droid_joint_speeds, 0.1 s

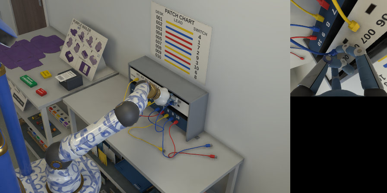R joints 34 52 71 100 74 -45 -105, 706 116 197, 76 5 -65, 64 12 76, 21, tips 0 27 100, 12 -6 139, -12 -8 138. Torso joints 500. Base. Camera -183 -1025 1291, 43 68 -59, 85 -53 0

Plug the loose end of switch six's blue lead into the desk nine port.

[0.10, -0.08, 0.03, 0.20, -0.07, 0.01, 0.16, 0.96, 0.000, 0.000, 0.000, 0.000, 0.000, 0.000, 0.000, 0.000, 0.000, 0.000, 0.000, 0.000, 0.00]
